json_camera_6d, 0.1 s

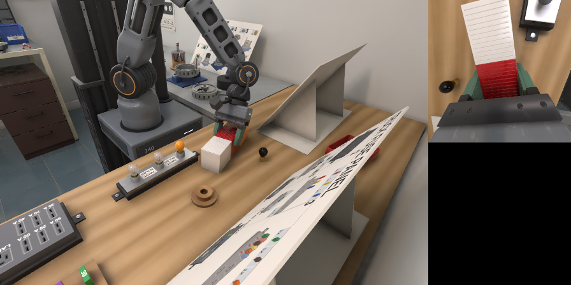R 39 -13 671, -24 95 20, -88 -30 37, 57. Base. Camera 1283, 2 -82 -58
{"arm": {"position": [0.039, -0.013, 0.671], "rotation": [-0.412, 0.090, -0.907, -0.880, -0.297, 0.370], "gripper": 0.057}, "base": [0.000, 0.000, 0.000]}

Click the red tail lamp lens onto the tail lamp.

{"arm": {"position": [0.040, -0.040, 0.652], "rotation": [-0.412, 0.089, -0.907, -0.880, -0.297, 0.370], "gripper": 0.051}, "base": [0.000, 0.000, 0.000]}
